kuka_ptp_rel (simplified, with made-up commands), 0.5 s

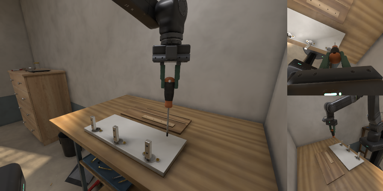R joints -4 36 73 -5 77 -37, 581 -51 1031, -10 -9 -99, 67 -75 0, 31. Torso joints 455. Base. Camera 248 -323 1120, 61 74 -28, 77 -64 -1

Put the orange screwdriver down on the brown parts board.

PTP_REL {A1 -11.76, A2 6.33, A3 -5.13, A4 -14.00, A5 -4.46, A6 -38.98}
GRIP(22.6)
